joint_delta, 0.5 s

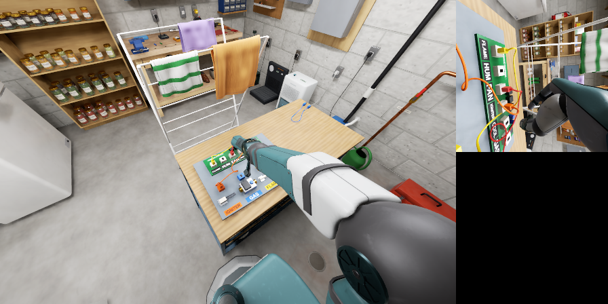R joints -70 24 109 -8 -51, 287 586 143, 59 25 -77, -32 94 7, 13, tips 15 27 124, 15 66 125, 6 43 74. Torso joints 579. Base. Head 58 52. Camera -21 237 684, 33 52 -79, 85 -53 0

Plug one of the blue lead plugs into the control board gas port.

R500500500500500501t500500501i499501500m500500500 B660500496 E499500
